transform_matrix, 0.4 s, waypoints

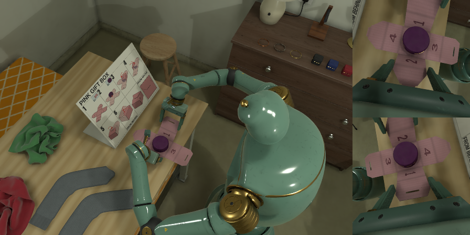R 501 -103 60, 1 43 -90, 100 -3 -1, 87. L 505 79 47, -3 -44 -90, -100 4 1, 87. Base. Camera 194 560 1226, 21 -51 -84, -90 -44 4
right matrix: 0.028 1.000 0.007 0.501 0.900 -0.028 0.434 -0.103 0.434 -0.006 -0.901 0.060; gripper: 0.087
left matrix: -0.029 -0.999 -0.026 0.505 -0.898 0.037 -0.437 0.079 0.438 0.011 -0.899 0.047; gripper: 0.087
base: 0.000 0.000 0.000

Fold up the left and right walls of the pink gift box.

right matrix: 0.032 0.999 0.015 0.499 0.802 -0.035 0.596 -0.114 0.596 -0.007 -0.803 0.044; gripper: 0.077
left matrix: -0.024 -0.999 -0.032 0.505 -0.801 0.038 -0.597 0.088 0.598 0.011 -0.802 0.036; gripper: 0.077
